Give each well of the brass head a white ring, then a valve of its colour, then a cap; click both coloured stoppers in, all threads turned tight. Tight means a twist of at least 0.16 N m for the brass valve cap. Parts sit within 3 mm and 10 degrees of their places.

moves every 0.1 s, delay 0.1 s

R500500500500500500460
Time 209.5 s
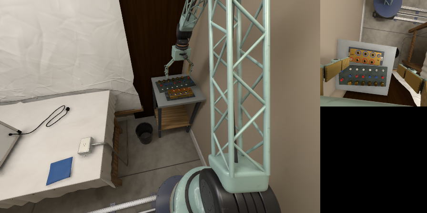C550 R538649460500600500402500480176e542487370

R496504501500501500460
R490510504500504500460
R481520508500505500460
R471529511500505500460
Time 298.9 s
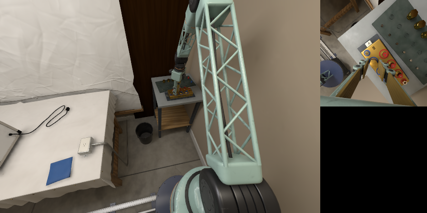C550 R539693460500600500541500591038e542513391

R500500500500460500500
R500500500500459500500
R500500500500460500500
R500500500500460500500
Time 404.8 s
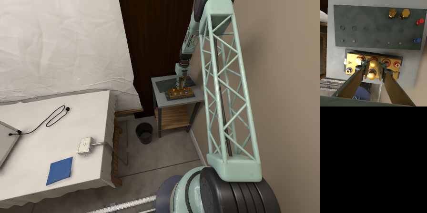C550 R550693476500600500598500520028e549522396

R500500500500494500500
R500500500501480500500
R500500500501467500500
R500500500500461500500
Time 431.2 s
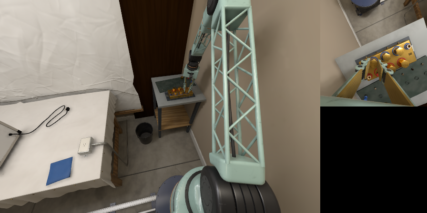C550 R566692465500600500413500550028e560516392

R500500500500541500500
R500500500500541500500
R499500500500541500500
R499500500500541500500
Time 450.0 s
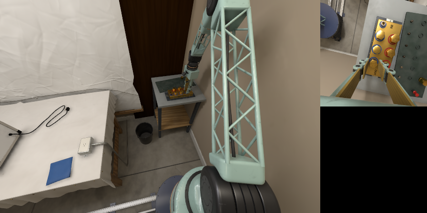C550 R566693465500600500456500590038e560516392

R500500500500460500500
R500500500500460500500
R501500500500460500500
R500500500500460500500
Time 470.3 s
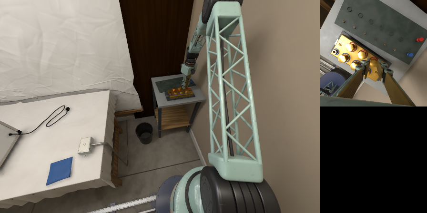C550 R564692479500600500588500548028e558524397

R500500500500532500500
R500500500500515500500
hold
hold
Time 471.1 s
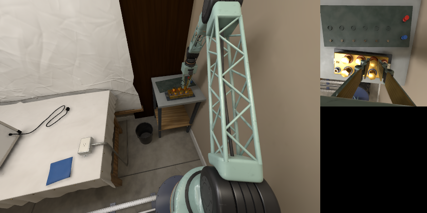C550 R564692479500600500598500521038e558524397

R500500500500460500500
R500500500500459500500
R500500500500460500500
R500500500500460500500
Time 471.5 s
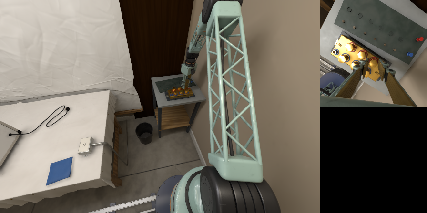C550 R564693479500600500569500572038e558524397

R500500500500460500500
R500500500500460500500
R500500500500460500500
R500500500500460500500
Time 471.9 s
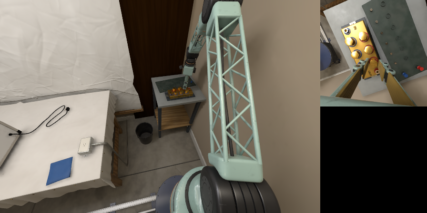C550 R564692479500600500516500599038e558524397

R500500500500460500500
R500500500500459500500
R500500500500460500500
R500500500500460500500
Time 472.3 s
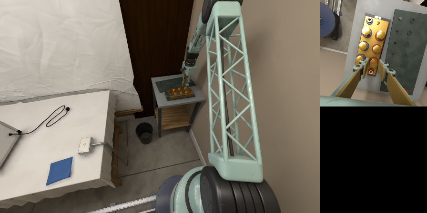C550 R564693479500600500456500590038e558524397

R500500500500460500500
R500500500500460500500
R500500500500460500500
R500500500500460500500
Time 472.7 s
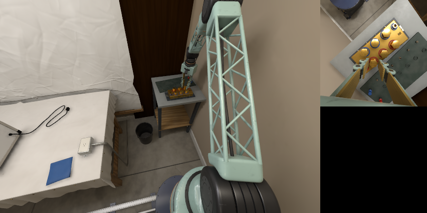C550 R564693479500600500412500548038e558524397

R500500500500460500500
R500500500500460500500
R500500500500460500500
R500500500500459500500
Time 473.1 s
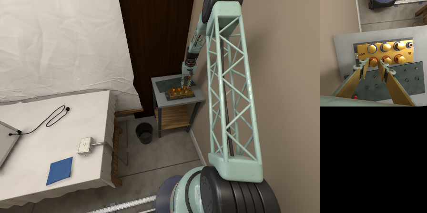C550 R564693479500600500401500489038e558524397

R500500500500459500500
R500500500500460500500
R500500500500460500500
R500500500500460500500
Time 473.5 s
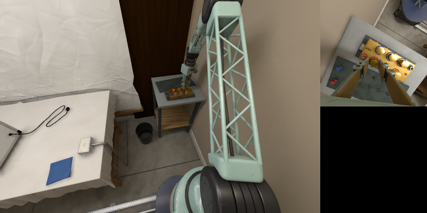C550 R564692479500600500425500434038e558524397

R500500500500460500500
R500500500500460500500
R500500500500460500500
R500500500500460500500
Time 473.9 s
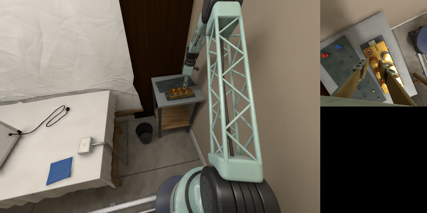C550 R564692479500600500477500403038e558524397

R500500500500460500500
R500500500500460500500
R500500500500460500500
R500500500500464500484
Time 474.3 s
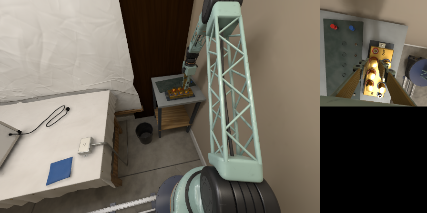C550 R564692479500600500537500407038e558524397

R500500500500478500500
R500500500500497500500
R500500500500519500500
R500500500500535500500
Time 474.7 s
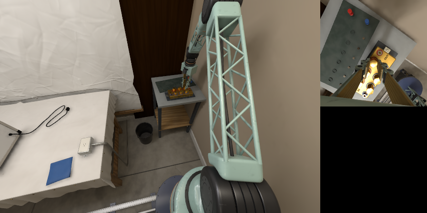C550 R564692479500600500556500417028e558524397

R500500500500541500500
R500500500501541500500
R500500500500541500490
R500500500500541500500
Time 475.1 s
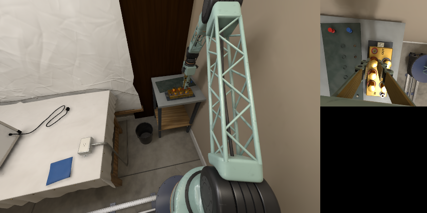C550 R564693479500600500499500400028e558524397

R500500500500540500500
R500500500500540500500
R500500500500541500500
R500500500500541500500
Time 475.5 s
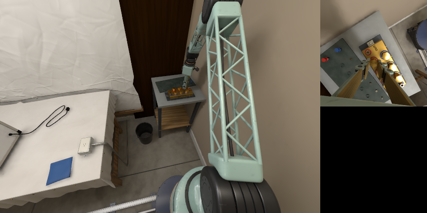C550 R564693479500600500441500419028e558524397

R500500500500541500500
R500500500500540500500
R500500500500540500500
R500500500500541500500
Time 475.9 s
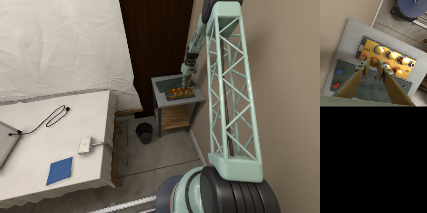C550 R564693479500600500405500468028e558524397

R500500500500541500500
R500500500500541500500
R500500500500541500500
R500500500500541500500
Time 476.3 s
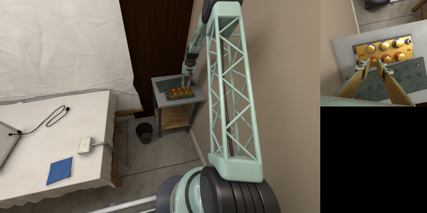C550 R564693479500600500404500529028e558524397

R500500500500541500500
R500500500500541500500
R500500500500540500500
R500500500500540500500
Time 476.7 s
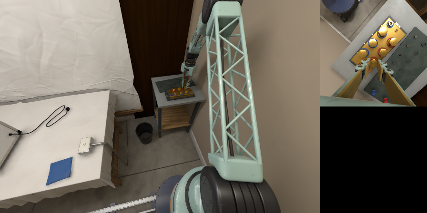C550 R564693479500600500439500580028e558524397

R500500500500541500500
R500500500500541500500
R500500500500541500500
R500500500500541500500
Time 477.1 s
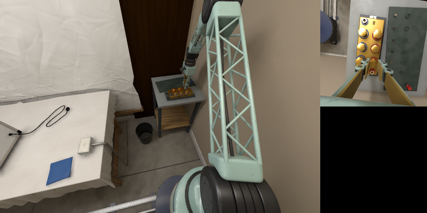C550 R564693479500600500497500600028e558524397

R500500500500541500500
R500500500500541500500
R500500500500540500500
R500500500500540500500
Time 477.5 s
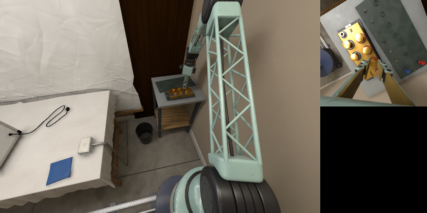C550 R564693479500600500555500583028e558524397

R500500500500541500500
R500500500500541500500
R500500500500541500500
R500500500500533500500
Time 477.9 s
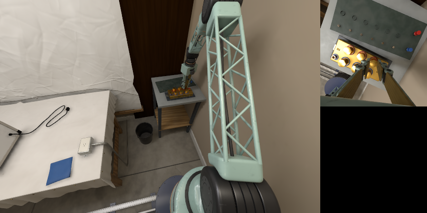C550 R564693479500600500593500536028e558524397

R500500500500517500500
hold
hold
R500500500500498500510
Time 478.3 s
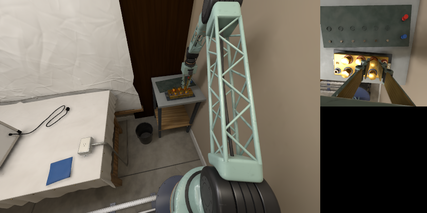C550 R564693479500600500599500514028e558524397

R500500500500494500500
R500500500500480500500
R500500500500467500500
R500500500500461500500
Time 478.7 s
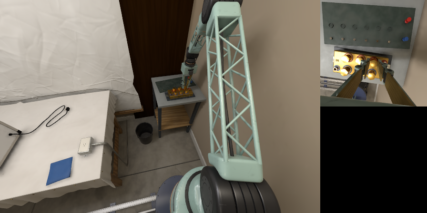C550 R564693479500600500594500534038e558524397

R500500500500460500500
R500500500500459500500
R500500500500459500500
R500500500500460500500
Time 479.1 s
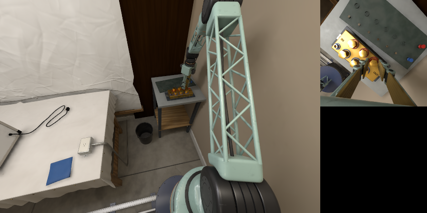C550 R564693479500600500558500582038e558524397

R500500500500460500500
R500500500500460500500
R500500500500460500500
R500500500500460500500
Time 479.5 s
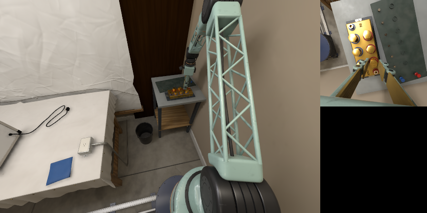C550 R564693479500600500500500600038e558524397

R500500500500460500500
R500500500500460500500
R500500500500460500500
R500500500500460500500
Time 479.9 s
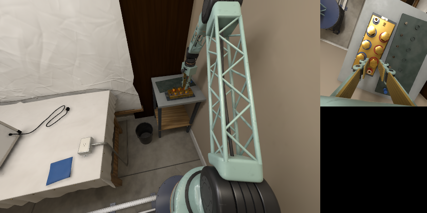C550 R564693479500600500443500582038e558524397

R500500500500460500500
R500500500500460500500
R500500500500459500500
R500500500500459500500
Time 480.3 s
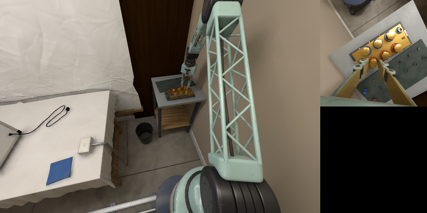C550 R564693479500600500406500534038e558524397

R500500500500460500500
R500500500500460500500
R500500500500460500500
R500500500500460500500
